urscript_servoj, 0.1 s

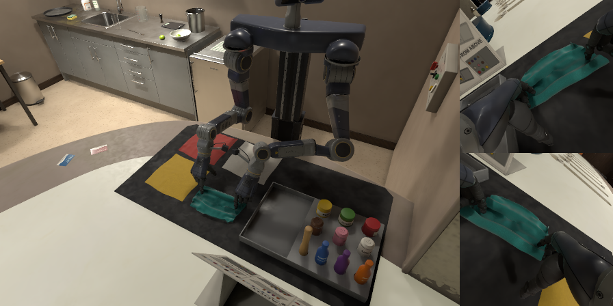R joints 27 0 -17 102 7 -71 0, 440 -228 20, -10 14 -99, 98 -13 -12, 69, tips 15 -12 123, 15 99 126, 7 44 74, -10 41 66, -21 39 59. L joints 14 42 -83 81 19 -67 63, 465 -54 20, -14 -11 -98, -98 16 12, 68, tips 15 13 123, 15 -98 126, 6 -44 74, -10 -41 66, -22 -39 60. Torso joints 790. Base. Camera 1193 233 989, -67 -31 -67, -38 92 -4
servoj([0.4779, -0.0027, -0.3038, 1.7739, 0.1265, -1.2443, 0.0011]) # right
rq_move(73) # right
set_thumb([0.015, -0.012, 0.123]) # right
set_index([0.015, 0.099, 0.126]) # right
set_middle([0.007, 0.044, 0.074]) # right
set_ring([-0.010, 0.041, 0.066]) # right
set_little([-0.021, 0.039, 0.059]) # right
servoj([0.2508, 0.7305, -1.4485, 1.4198, 0.3301, -1.1643, 1.1053]) # left
rq_move(74) # left
set_thumb([0.015, 0.013, 0.123]) # left
set_index([0.015, -0.098, 0.126]) # left
set_middle([0.006, -0.044, 0.074]) # left
set_ring([-0.010, -0.041, 0.066]) # left
set_little([-0.022, -0.039, 0.060]) # left
set_torso([0.790])
set_base([0.000, 0.000, 0.0000])

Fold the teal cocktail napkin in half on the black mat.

servoj([0.4757, 0.0063, -0.3058, 1.7575, 0.1280, -1.2563, 0.0043]) # right
rq_move(79) # right
set_index([0.016, 0.094, 0.127]) # right
set_ring([-0.009, 0.041, 0.065]) # right
servoj([0.2444, 0.7349, -1.4429, 1.4065, 0.3467, -1.1653, 1.0971]) # left
rq_move(78) # left
set_index([0.015, -0.094, 0.126]) # left
set_middle([0.006, -0.044, 0.075]) # left
set_little([-0.021, -0.039, 0.059]) # left
set_base([0.000, 0.000, 0.0001])
